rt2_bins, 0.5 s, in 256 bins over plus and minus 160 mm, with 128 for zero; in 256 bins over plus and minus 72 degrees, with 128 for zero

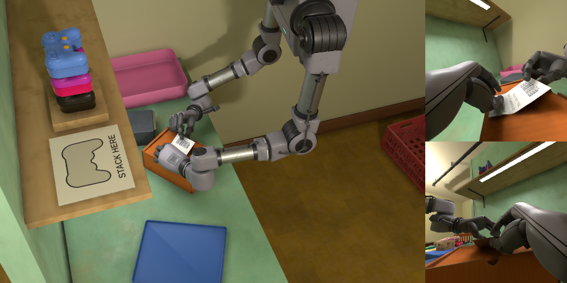R 401 26 118, 23 93 -29, 67 6 74, 0, tips 14 36 124, 21 56 125, 5 44 68, -12 41 61, -27 38 55. L 458 85 105, 15 -65 -74, -68 48 -56, 9, tips 18 -38 122, 22 -62 125, 5 -63 125, -12 -62 122, -32 -64 110. Base. Camera 523 1258 1382, -13 -68 -72, -98 18 1

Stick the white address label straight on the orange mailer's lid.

0 126 125 128 128 128 128 232 128 125 128 128 128 128 128 127 131 128 128 130 128 127 131 128 128 128 128 128 128 134 126 131 128 128 128 128 128 128 128 128 128 128 128 128 128 128 128 128
